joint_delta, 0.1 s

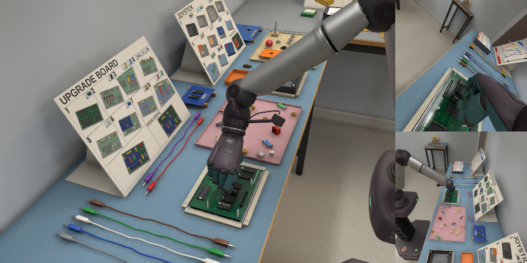R joints -4 30 7 99 43 54 -108, 486 186 28, 0 0 -100, -1 100 0, 2, tips 17 34 106, 18 60 108, 7 43 74, -10 40 66, -21 39 59. Torso joints 596. Base. Camera 276 859 693, 33 -75 -57, -92 -39 -3

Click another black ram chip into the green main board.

R501503501503502496496498t500500500i500496500m500500500l501500500 B500500500
